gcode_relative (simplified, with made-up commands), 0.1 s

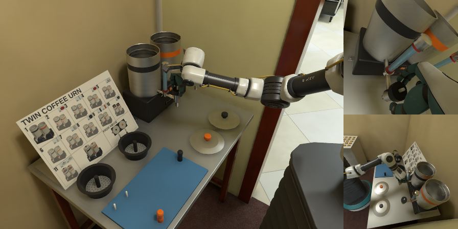R 454 -591 196, 0 0 -100, 43 -90 0, 47, tips 15 16 125, 24 78 125, 6 78 125, -10 41 66, -21 39 60. Base. Camera 419 346 833, 5 -77 -64, -100 -7 1

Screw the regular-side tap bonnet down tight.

G91 G1 X0.0 Y0.0 Z0.0 A0.0 B0.0 C0.0 S37.6
